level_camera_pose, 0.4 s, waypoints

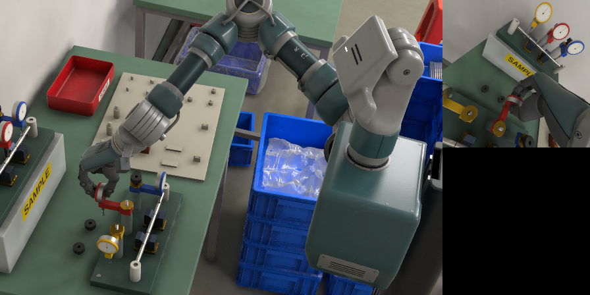R -156 1049 1002, 7 100 -2, -98 7 19, 11, tips 15 35 124, 23 61 125, 6 61 125, -10 40 63, -21 39 57. Base. Camera 1183, 6 67 74, 100 -10 0
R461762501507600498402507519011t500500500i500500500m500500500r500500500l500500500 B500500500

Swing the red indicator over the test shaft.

R461758500505600499402505519000t501511497i499495498m500496498r500500495l501500497 B500499500
